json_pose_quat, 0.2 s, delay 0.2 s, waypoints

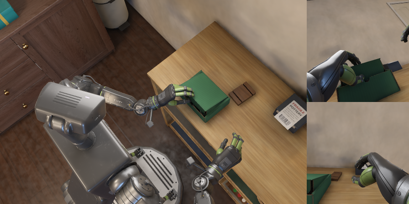R 441 -242 156, 68 47 -56, 72 -31 62, 30, tips 15 24 125, 24 69 125, 6 69 125, -10 40 66, -21 39 59. L 449 18 97, 78 -54 -33, -40 -1 -92, 35, tips 15 -23 124, 24 -73 125, 6 -73 125, -10 -40 66, -21 -39 60. Base. Camera 129 -442 1450, 13 37 -92, 78 -61 -14
{"right": {"position": [0.441, -0.242, 0.156], "rotation": [0.054, 0.661, 0.584, 0.467], "gripper": 0.030, "thumb": [0.015, 0.024, 0.125], "index": [0.024, 0.069, 0.125], "middle": [0.006, 0.069, 0.125], "ring": [-0.010, 0.040, 0.066], "little": [-0.021, 0.039, 0.059]}, "left": {"position": [0.449, 0.018, 0.097], "rotation": [0.206, -0.461, 0.672, -0.542], "gripper": 0.035, "thumb": [0.015, -0.023, 0.124], "index": [0.024, -0.073, 0.125], "middle": [0.006, -0.073, 0.125], "ring": [-0.010, -0.040, 0.066], "little": [-0.021, -0.039, 0.060]}, "base": [0.000, 0.000, 0.000]}

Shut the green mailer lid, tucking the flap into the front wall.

{"right": {"position": [0.446, -0.275, 0.171], "rotation": [0.094, 0.614, 0.667, 0.411]}, "left": {"position": [0.446, 0.017, 0.089], "rotation": [0.215, -0.454, 0.670, -0.547], "gripper": 0.034, "thumb": [0.014, -0.021, 0.124], "index": [0.024, -0.071, 0.125], "middle": [0.006, -0.071, 0.125], "ring": [-0.010, -0.041, 0.065]}}
